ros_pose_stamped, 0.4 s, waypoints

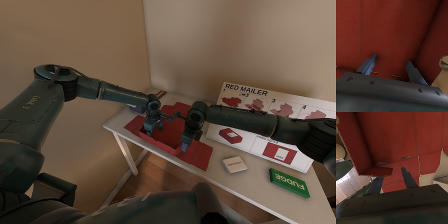R 428 22 47, 2 10 -100, 97 -26 -1, 51. L 475 196 15, 0 0 -100, -97 25 0, 80. Base. Camera 107 22 508, 73 21 -65, 27 -96 0
right_pose: {position: {x: 0.4284, y: 0.0219, z: 0.0474}, orientation: {x: -0.792, y: -0.609, z: -0.036, w: 0.033}}
right_gripper: {position: 0.0505}
left_pose: {position: {x: 0.4755, y: 0.1956, z: 0.0147}, orientation: {x: -0.611, y: 0.792, z: 0.000, w: 0.000}}
left_gripper: {position: 0.0800}
base: {forward: 0.0000, left: 0.0000, turn_left: 0.000}

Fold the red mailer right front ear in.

right_pose: {position: {x: 0.4374, y: 0.0689, z: 0.0439}, orientation: {x: -0.786, y: -0.606, z: -0.094, w: 0.080}}
right_gripper: {position: 0.0503}
left_pose: {position: {x: 0.4753, y: 0.1965, z: -0.0032}, orientation: {x: -0.611, y: 0.792, z: -0.002, w: -0.002}}
left_gripper: {position: 0.0794}
